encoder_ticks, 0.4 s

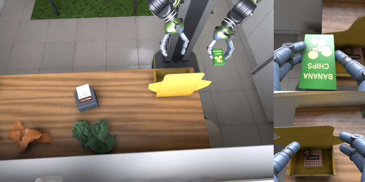R joints 34 -15 137 60 -103 61, 448 -280 369, 73 3 -68, 5 -100 0, 68, tips 0 -43 146, 12 42 147, -12 42 147. L joints -39 -10 127 14 -68 112, 443 -33 308, 61 1 -79, -5 -100 -5, 48, tips 0 33 145, 12 -31 147, -12 -34 147. Torso joints 761. Base. Camera 935 -494 1040, -40 3 -92, 6 100 1
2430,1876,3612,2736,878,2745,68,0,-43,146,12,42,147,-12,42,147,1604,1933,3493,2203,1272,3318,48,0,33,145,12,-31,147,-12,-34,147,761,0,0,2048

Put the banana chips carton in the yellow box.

2442,1878,3609,2744,870,2740,68,0,-44,146,12,42,147,-12,42,147,1592,1937,3491,2191,1271,3329,34,0,29,144,12,-31,147,-12,-28,146,761,-12,-48,2049
